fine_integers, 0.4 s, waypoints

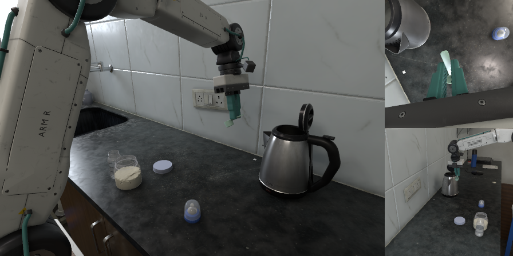R 806 -81 254, -10 -24 -97, -99 12 7, 9. Camera 241 -424 472, 68 63 -37, 67 -74 -3
80588,-8087,25406,19376,-21599,1607,909

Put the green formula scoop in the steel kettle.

92058,-17544,29957,17844,-17900,5041,741
